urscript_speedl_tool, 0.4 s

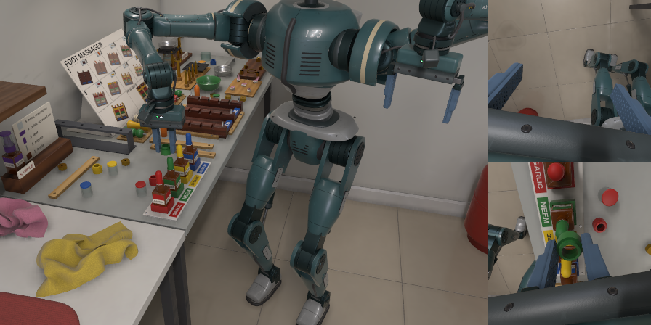R -209 600 1021, 0 100 1, -100 0 10, 29. L 357 380 811, 0 100 0, -82 0 57, 110. Base. Camera 753, 0 53 85, 100 -1 0

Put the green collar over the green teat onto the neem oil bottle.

speedl(in_tool([0.010, -0.025, 0.008, 0.00, -0.01, -0.07]), a=5) # right
rq_move(199) # right
speedl(in_tool([0.000, 0.000, 0.000, 0.00, 0.00, 0.00]), a=5) # left
rq_move(0) # left
set_base([0.000, 0.000, 0.000])
